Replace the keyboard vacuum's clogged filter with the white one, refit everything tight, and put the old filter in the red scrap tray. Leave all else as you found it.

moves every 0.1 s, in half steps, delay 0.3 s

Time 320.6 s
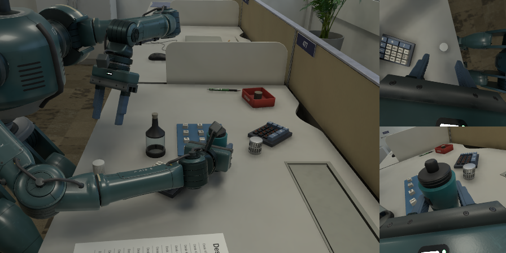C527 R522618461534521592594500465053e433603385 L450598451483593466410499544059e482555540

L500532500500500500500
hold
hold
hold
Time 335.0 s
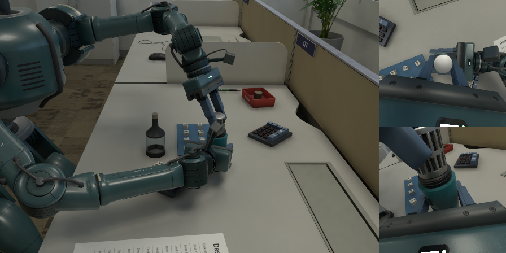C527 R522618461534521592594500465053e433603385 L521598453540589476450500413037e482551539

hold
L500496500
L500484500
L498468501500500500531
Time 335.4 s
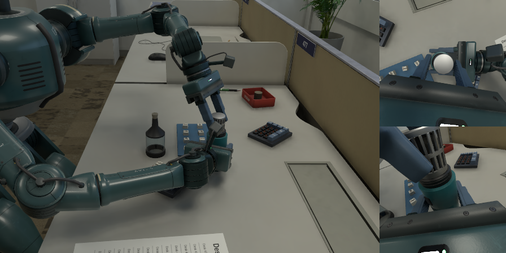C527 R522618461534521592594500465053e433603385 L521600453540589476449500414052e482552539

L487446506501498504500
L468434513503494512500
L429456527506486523500e492466508
L395492540511478534500e492476517
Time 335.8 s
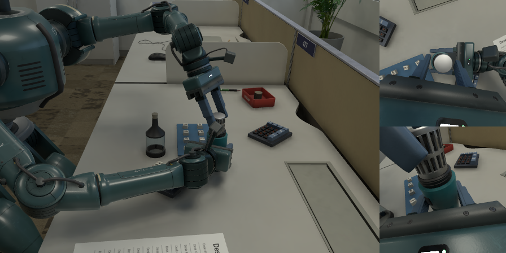C527 R522618461534521592594500465053e433603385 L520597454540589476449500414052e482551539

L378512549515474540500e494486516
L377518549517474539500
L384520545517474535500
L399524539516478531500
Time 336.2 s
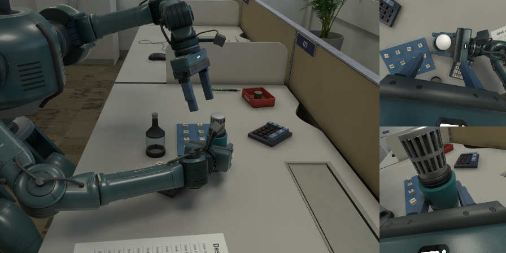C527 R522618461534521592594500465053e433603385 L510588458530594482456497410083e480544541

L434530526510486520500
L470532512505494511500
L490522503
L498510501
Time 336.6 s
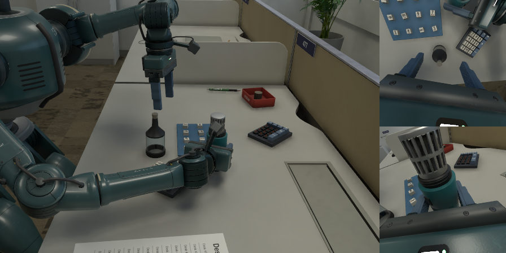C527 R522618461534521592594500465053e433603385 L482592468505600498476499403083e480544544

hold
hold
hold
L500512500
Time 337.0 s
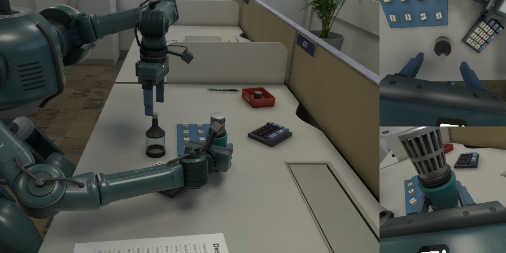C527 R522618461534521592594500465053e433603385 L478596470500600500478500402083e480546545

L500526500
L500544500
L500558500500498500486
L500564500
L500562500500500500500
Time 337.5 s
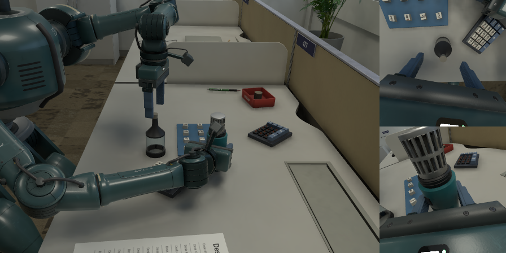C527 R522618461534521592594500465053e433603385 L479599470500600500478500402083e480547545

L500556500
L500548500
L500536500
L500524500
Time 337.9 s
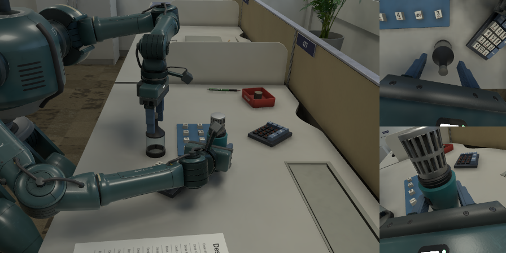C527 R522618461534521592594500465053e433603385 L479612470500600500479500402069e482554544

hold
L500504500
hold
hold
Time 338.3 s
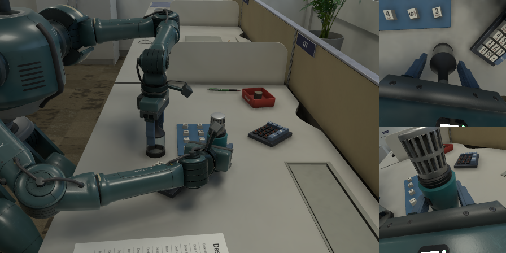C527 R522618461534521592594500465053e433603385 L479620470500600500479500402069e482558544

L501500502500500500460
L501500502500500500460
L502500499500500500460
L502500499500500500460
L500500500500500500490
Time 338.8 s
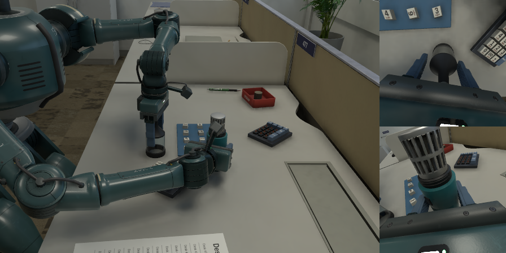C527 R522618461534521592594500465053e433603385 L479620470500600500479500402062e482558544

L500500500500500500490
L500492500500500500490
L500478500e498480501
L502452499
L506422498500498500500
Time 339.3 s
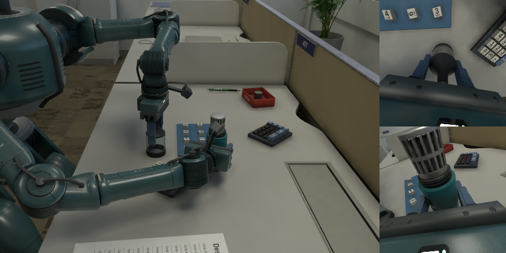C527 R522618461534521592594500465053e433603385 L479620470500600500479500402053e482558544

L515398494500492500500
L525386491500486500500
L540388485500476500500
L558398478500466500500
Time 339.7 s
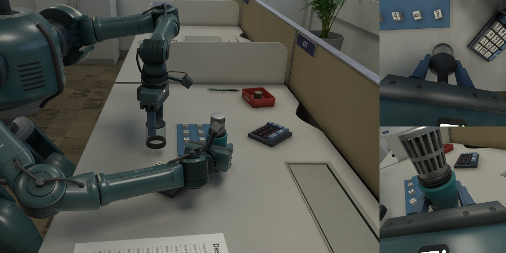C527 R522618461534521592594500465053e433603385 L479610470501600500479500402053e481552544

L575418470500456500500
L590442464500446500500
L599462461500442500500
L602474463499440498500
